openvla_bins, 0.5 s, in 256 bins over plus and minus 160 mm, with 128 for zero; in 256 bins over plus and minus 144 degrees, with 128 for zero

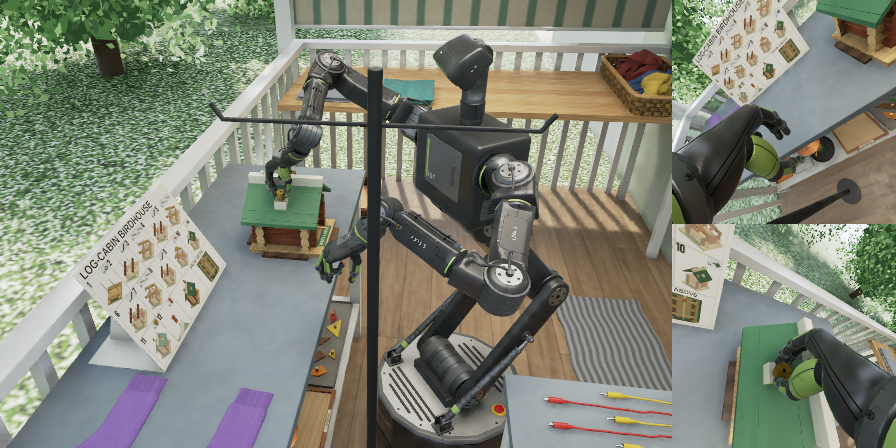R -159 -91 1570, 4 86 52, -80 -29 53, 18, tips 13 31 124, 24 61 125, 7 66 125, -10 43 56, -22 42 51. L 11 129 1332, 2 87 50, 99 7 -15, 37, tips 15 -21 124, 24 -73 125, 7 -73 125, -10 -40 66, -21 -39 60. Base. Camera 942, -3 -85 -53

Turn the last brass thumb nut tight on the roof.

128 128 129 129 152 143 8 131 128 128 128 128 128 128 128 128 128 128 128 128 128 128 128 128 128 128 128 128 98 128 128 128 128 128 128 128 128 128 128 128 128 128 128 128 128 128 128
